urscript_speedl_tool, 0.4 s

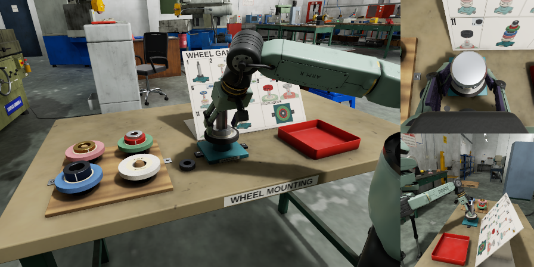R 53 278 654, -15 85 51, 96 0 29, 68. Base. Camera 359, -1 42 91, 100 3 0

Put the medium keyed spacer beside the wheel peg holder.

speedl(in_tool([0.000, 0.000, 0.000, 0.00, 0.00, 0.00]), a=5)
rq_move(159)
set_base([0.000, 0.000, 0.000])
